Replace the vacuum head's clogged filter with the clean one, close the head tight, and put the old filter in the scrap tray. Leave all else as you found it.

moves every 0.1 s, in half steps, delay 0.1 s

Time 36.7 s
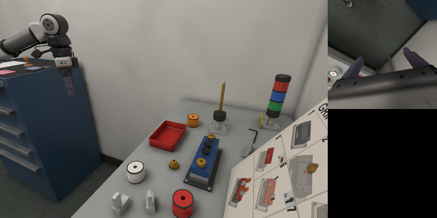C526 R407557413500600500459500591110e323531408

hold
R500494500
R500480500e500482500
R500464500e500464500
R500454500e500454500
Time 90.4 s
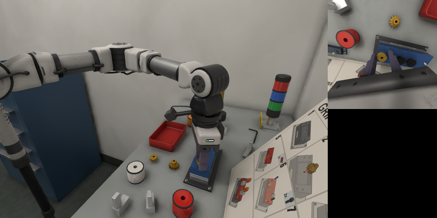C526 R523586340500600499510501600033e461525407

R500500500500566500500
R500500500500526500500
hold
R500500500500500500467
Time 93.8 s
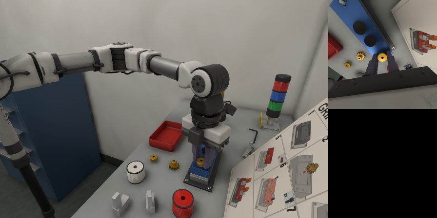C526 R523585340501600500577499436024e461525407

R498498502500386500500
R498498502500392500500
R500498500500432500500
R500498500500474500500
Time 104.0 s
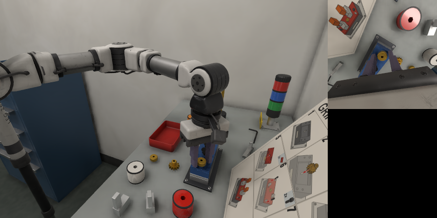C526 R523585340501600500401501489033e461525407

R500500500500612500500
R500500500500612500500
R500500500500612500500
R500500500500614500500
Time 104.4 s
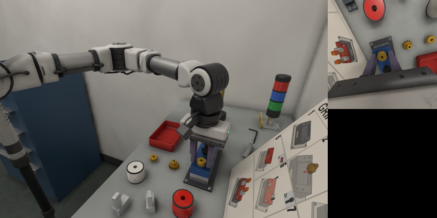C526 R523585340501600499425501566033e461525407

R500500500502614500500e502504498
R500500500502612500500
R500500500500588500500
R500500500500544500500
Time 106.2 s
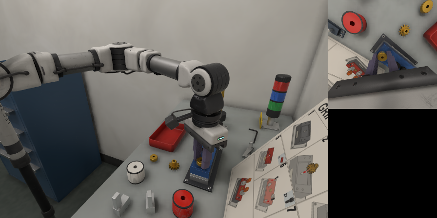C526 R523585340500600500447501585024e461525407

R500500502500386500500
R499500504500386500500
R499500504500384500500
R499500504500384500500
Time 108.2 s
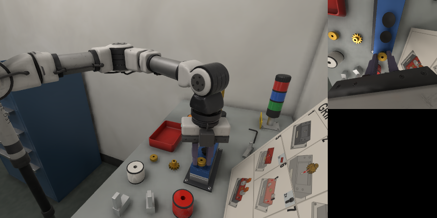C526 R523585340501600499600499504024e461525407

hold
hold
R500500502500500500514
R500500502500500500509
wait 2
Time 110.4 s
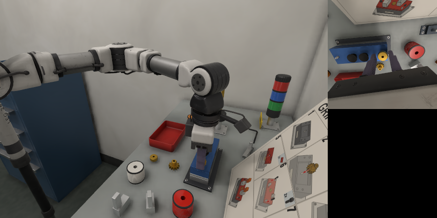C526 R523585340500600500460500408033e461525407

R500500500500612500500
R500500500500612500500e500504502
R500500500500614500500
R500500500500614500500
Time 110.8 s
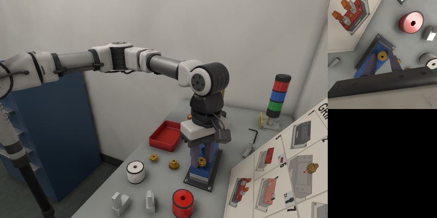C526 R523585340501600500405500468033e461525407

R500500500500612500500
R500500500500612500500
R500500500500612500500e502504498
R500500500500612500500
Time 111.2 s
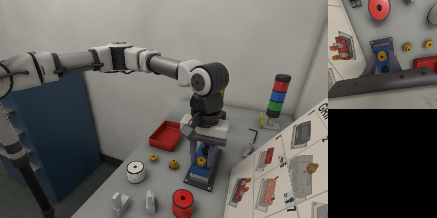C526 R523585340501600499419501558033e461525407

R500500500500614500500
R500500500500614500500
R500500500500606500500
R500500500500566500500
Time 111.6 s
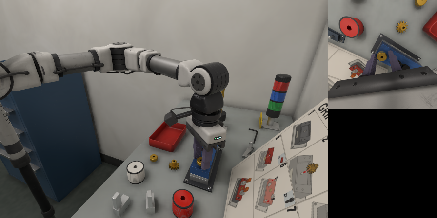C526 R523585340500600499488501599033e461525407

R500500500500524500500
hold
R500500500502500500467
hold
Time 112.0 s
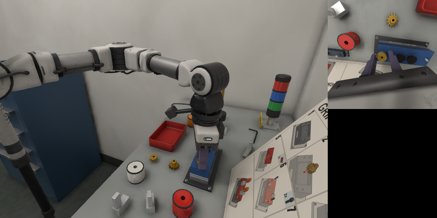C526 R523585340500600499508501600033e461525407

hold
hold
hold
hold
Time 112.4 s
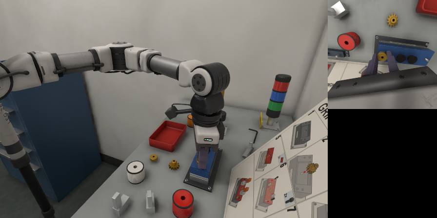C526 R523585340500600500508500600024e461525407

R500500502500492500500
R500500502500452500500e499506504
R500500502500410500500
R500500502500390500500
R500500502500386500500
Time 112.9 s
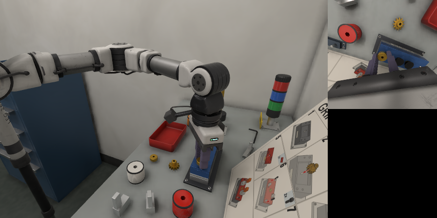C526 R523585340500600500475500597024e461525407

R500500502500386500500
R500500502500386500500e499502504
R499500504500386500500
R499500504500386500500
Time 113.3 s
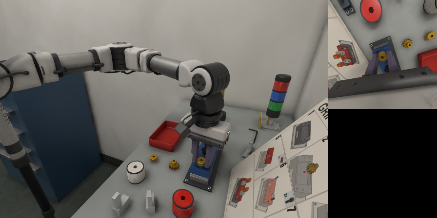C526 R523585340500600499412500547024e461525407

R499500504500384500500
R499500504500384500500
R499500504500386500500e500504502
R499500504500386500500
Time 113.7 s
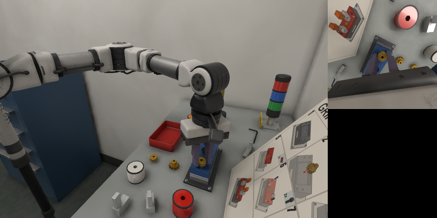C526 R523585340501600499406500466024e461525407

R499500504500386500500
R499500504500386502500
R499500504500384502500
R499500504500384502500
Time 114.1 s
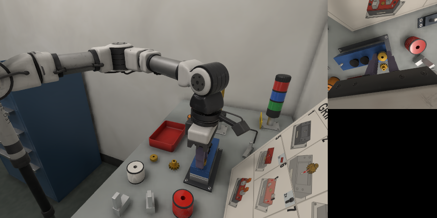C526 R523585340501600499472499404024e461525407

R500500502500386500500e500504502
R500500502500386500500
R500500502500386500500
R500500502500386500500
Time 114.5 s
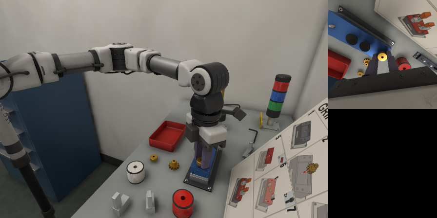C526 R523584340501600499553499415024e461525407

R500500502500386502500
R500500502500386502500
R500500502500386500500
R500498502500394500500e500504502
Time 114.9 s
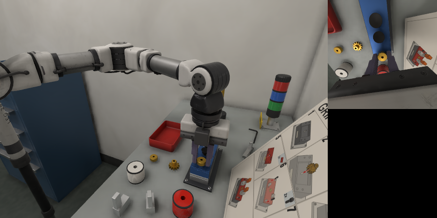C526 R523584340500600499599500483024e461524407

R500494502500434500500
R500492502500476500500
R500490502
R500488500
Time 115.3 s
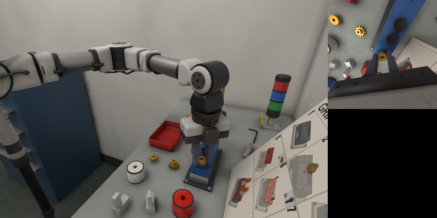C526 R523583340501600499597500523024e461525407

hold
hold
hold
hold
hold
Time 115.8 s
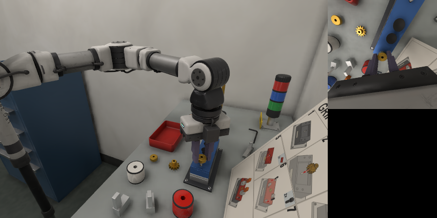C526 R523582340501600499597500523024e461524407

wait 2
R498494500500502500500
R496488499500506500500
R486482497500524500500
R476482497502544500500
R466488497502566500500
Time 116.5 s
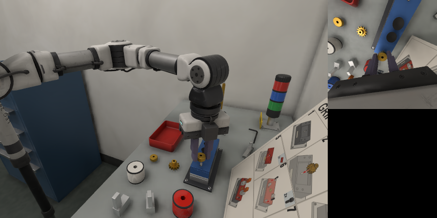C526 R521580340501600499599500515024e461523408

R458498496500580500500
R455506493500586502500
R455512493500588502500
R456518493500588502500e487520516
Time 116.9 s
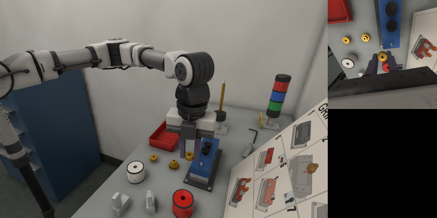C526 R513579339500600500592500461024e458522411

R460524496500588500500
R462526496500588500500
R464530495500584500500
R470536496500570502500
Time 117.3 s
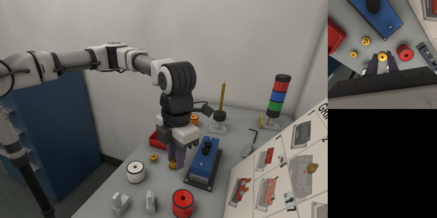C526 R503585338500600500542500409024e454526414

R478542498500552502500
R488548498500530500500
R494548499500514500500
R498540500
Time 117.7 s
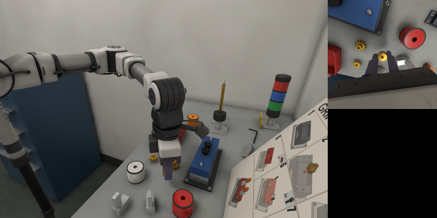C526 R499593338500600500511500401024e453529415

R500528500
R500516500
R500508500
R500504500
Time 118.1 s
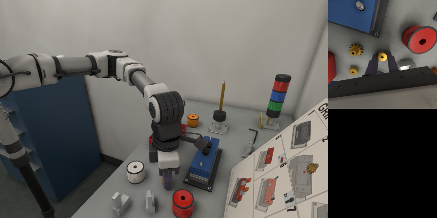C526 R499600338499600500509500400024e453532415

hold
hold
R500502500500500500515
hold
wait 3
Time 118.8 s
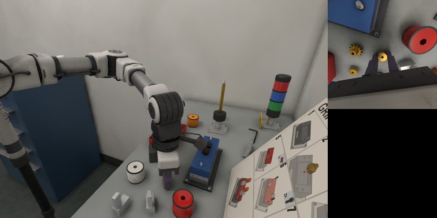C526 R499600338500600500509500400025e453533415

hold
R500500500
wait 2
R500488500
R500474500
R505456503505494497500e502484500
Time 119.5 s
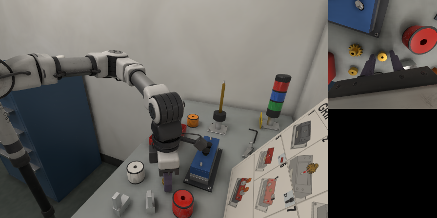C526 R499599338500600500509500400039e453532415

R511444506509486496528e507472497
R524438515516472489500e517452487
R538438522524458482500
R547442528529448475500
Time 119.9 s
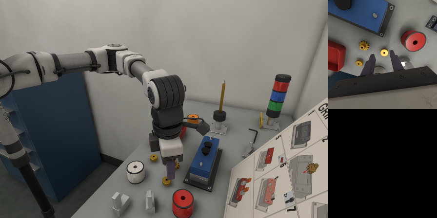C526 R503586340505599510524508403039e456522412

R553446531530444471500
R558454534529444465500
R562462535528446461500e528440451
R568476536527448458500e527438448
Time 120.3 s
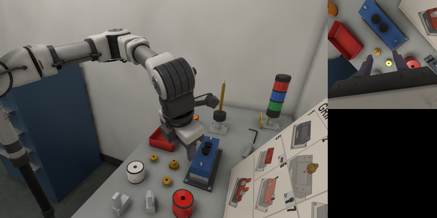C526 R514576347518592535564516425067e462510404

R568488536525452456500e526462452
R557504532520460461500
R542518525514470470500
R524520513508484481500
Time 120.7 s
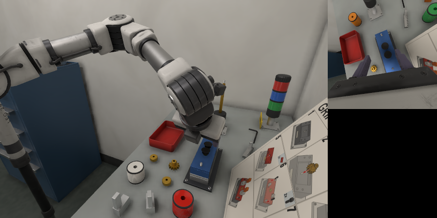C526 R526574353527579555586506450067e467506396

R509518506504494491500
R502510500
hold
hold
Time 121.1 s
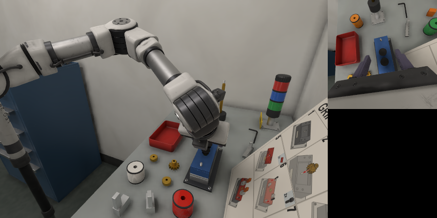C526 R530577355529574560590500457067e469508394

hold
R500512502
R501526504
R503538507500500502500
R503542507
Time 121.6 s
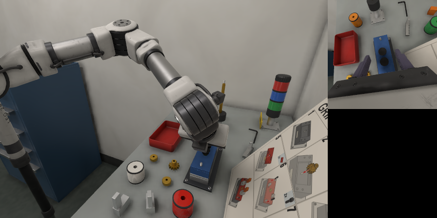C526 R530581355529574560590500457067e469511394

R501540504
R502532502
R500522502
R500514500
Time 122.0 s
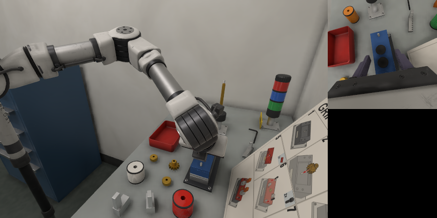C526 R530588356529575560590500457067e470514394

hold
R500502500
R500500500500502500460
R500500500500502500460
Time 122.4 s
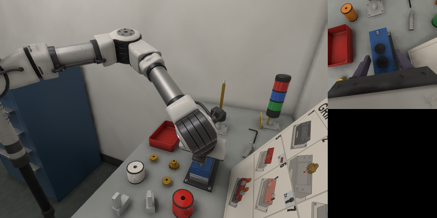C526 R530590356529575560590500457067e470515394

R500500500500500500460
hold
R500500500500500500460
R500500500500500500490
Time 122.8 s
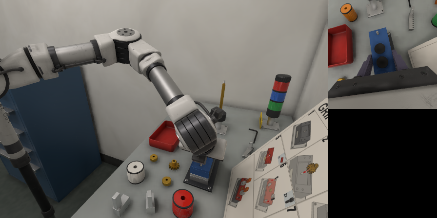C526 R530590356529575560590500456052e470515394

R500500500500500500490
R500500500500500500490
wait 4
R500494500
R500488500
R500474500
R500464500
R500460500
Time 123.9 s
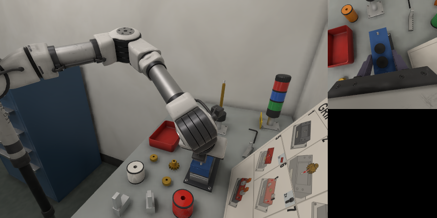C526 R530588356529575560590500456052e470514394

R500462500
R500470498
R500480498
R500490500
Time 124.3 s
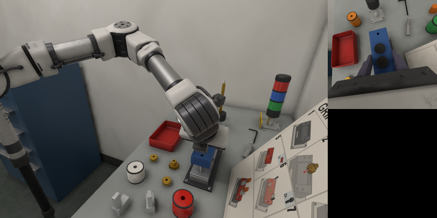C526 R530581356529575560590500456052e469510395

hold
hold
hold
R500490502
R498482508
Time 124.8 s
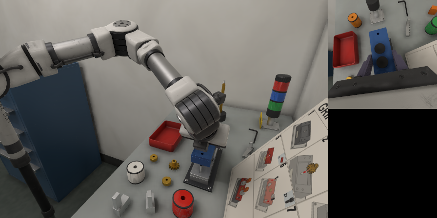C526 R530580356529575560590500456052e468509395

R500472529
R502468551
R501468576
R502468590
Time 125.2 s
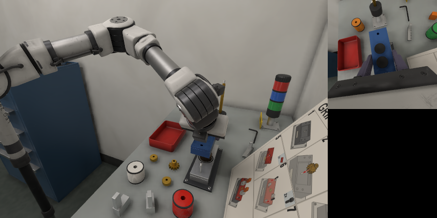C526 R531574364529575560590500456052e463505402

R503472598
R503476598502498500500
R500480600
R500484600
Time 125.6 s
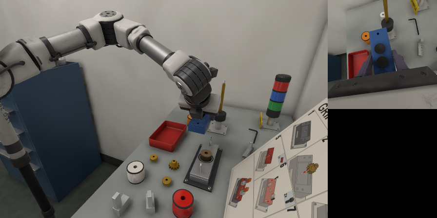C526 R531570383529575560590500456052e454502410

R502492600500500498500
R502498600
R502506600
R503512598
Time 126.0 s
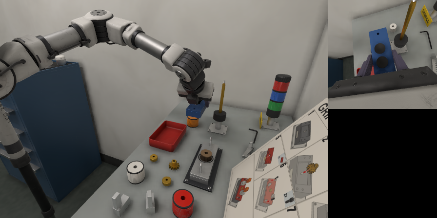C526 R532568404529575560590500457052e444501419

R501518598
R501524596
R502528594
R502532592
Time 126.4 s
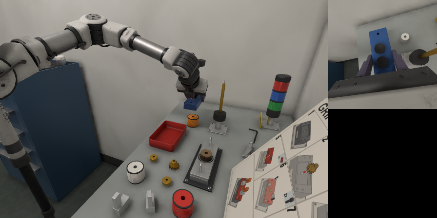C526 R532573426529575560590500457052e436504425

R500536592502500500500
R501538588e487526512
R501544576e496528507
R500548559e499530506
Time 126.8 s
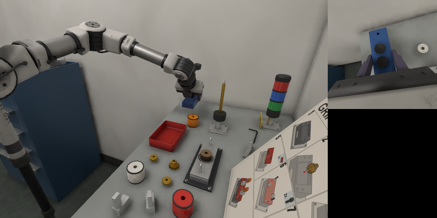C526 R533582448529574560590501457052e432511428

R500552533
R500552512
R500544498
R501530496
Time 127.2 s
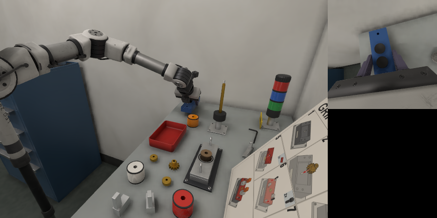C526 R533593455529574561590500457052e433518429

R498516498
R498506500
hold
R500500500
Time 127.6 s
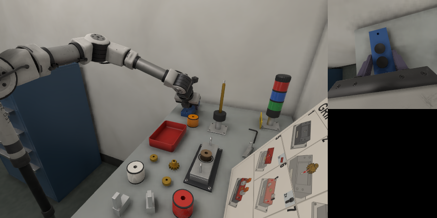C526 R533597454529574560590500457052e433520429

hold
hold
R500502500500500500515
R500502500500500500514
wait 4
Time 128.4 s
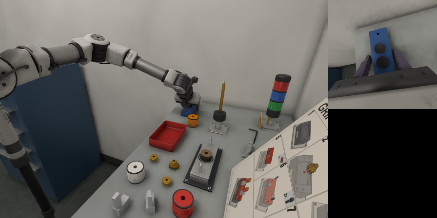C526 R533597454529575560590500457066e433520429

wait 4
R500486500
R500470498
R500450492500504500500
R500440478498508502488
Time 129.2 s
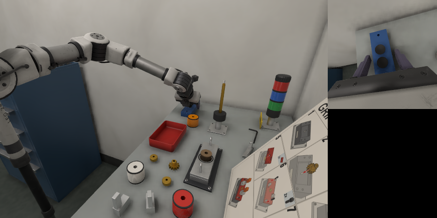C526 R533593454529574560590500457066e432517429

R500446449495520505500
R500460418495532507500
R498470400493540507500e479462502
R498478389491544506500
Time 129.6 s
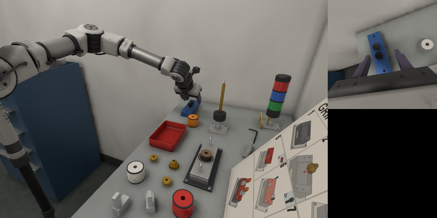C526 R533583444535577554583501444065e429510430

R498480385493546507500
R499482384493546505500
R497484381494546501500
R497486383496546499500
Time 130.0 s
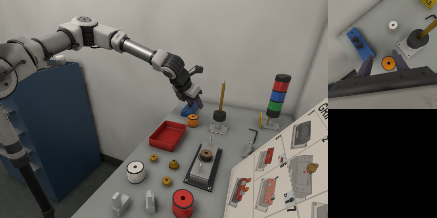C526 R532578416548581534557501418054e424504430

R497488383496548499500e501486496
R497490381496548497500
R495492381499546496500
R495494381499546494500
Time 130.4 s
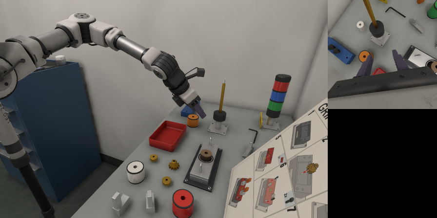C526 R532576394557581516529499404054e425502430

R497496381500546490500e517508495
R495498383500544490500e522508492
R495504393500540490500e524514493
R496508407500536490500e524520495
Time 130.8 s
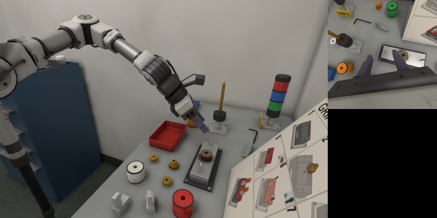C526 R530575369564577497496499400054e429504428

R496510440500524492500e517518495
R498512469501512496500e508516502
R500508490e504510501
Re500502502
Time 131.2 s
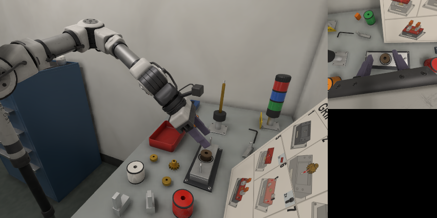C526 R530577355566573485477500403054e433507427

hold
R500500500
R500502500498500500496
R502512500
R504524501
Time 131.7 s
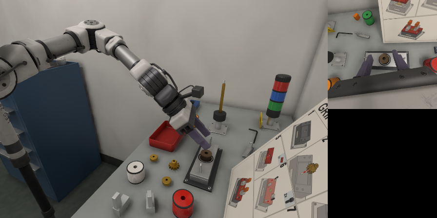C526 R530578355566573484477500403054e433509428

R506536499
R508544500
R504542499e511530498
R502534498e509522498
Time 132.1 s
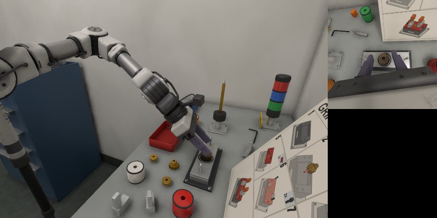C526 R531585355566573484477500403050e434515428

R500522500
R500512500
hold
R500502500
